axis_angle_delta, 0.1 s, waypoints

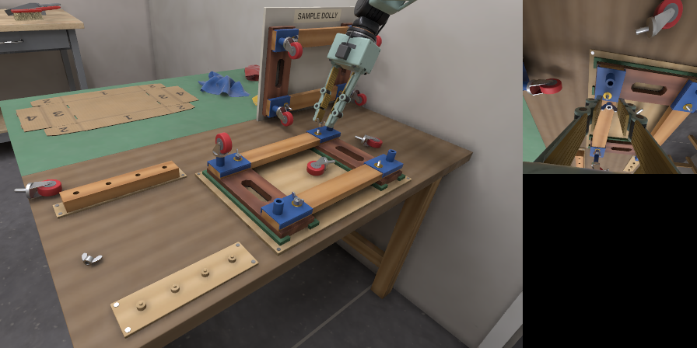R 963 -348 911, -4 42 -91, -100 -3 3, 36. Base. Camera 357 417 1297, 64 -55 -54, -62 -79 7

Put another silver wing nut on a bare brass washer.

position: 0.6 -0.5 -0.7; rotation: 0.57 -0.64 -0.52 3.1; gripper: 2.6
base: 0.0 0.0 0.0
